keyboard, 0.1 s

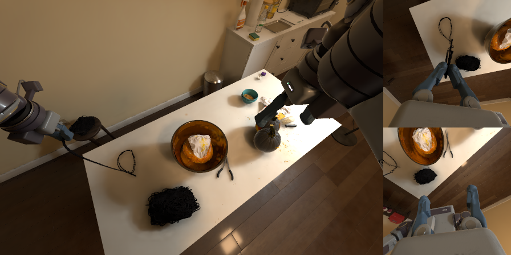R 170 210 147, 0 100 0, 100 0 6, 72. L -338 327 172, -4 99 11, 100 3 3, 1. Base. Camera 1544, 0 86 52, 100 0 0

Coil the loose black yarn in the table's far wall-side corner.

L> a4 f5 w1 e2 x1
